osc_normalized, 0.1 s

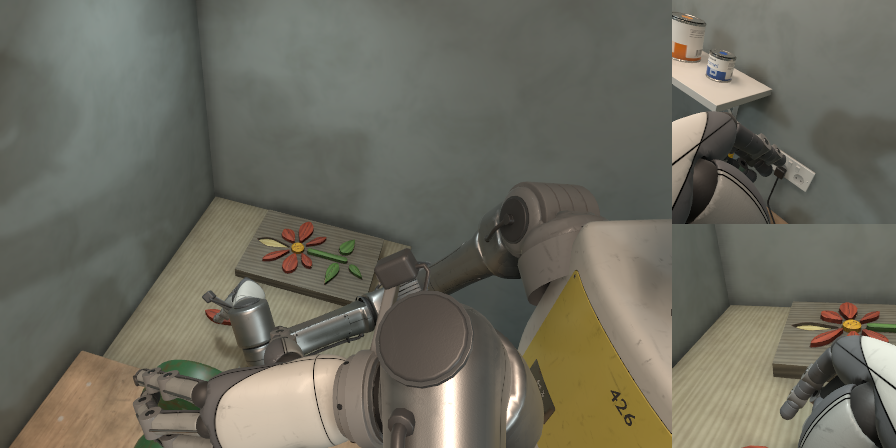R 550 -504 74, 51 -28 -81, -50 -87 -1, 31, tips 13 18 134, 16 82 135, 7 47 80, -11 44 71. L 512 -24 629, 34 -72 -60, -91 -42 0, 104, tips 9 10 133, 25 -112 135, 6 -113 135, -11 -113 131. Camera 475 233 1039, -15 -71 -69, -99 13 9

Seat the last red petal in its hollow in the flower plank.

[0.017, -0.019, -0.061, 0.000, 0.000, 0.000, 0.49, 0.000, 0.000, 0.000, 0.000, -0.009, 0.000, 0.000, 0.000, 0.000, 0.000, 0.000, 0.000, 0.000, 0.000, 0.000, 0.000, 0.000, 0.000, -1.00, 0.000, 0.000, 0.000, 0.000, 0.000, 0.000, 0.000, 0.000, 0.000, 0.000, 0.000, 0.000]
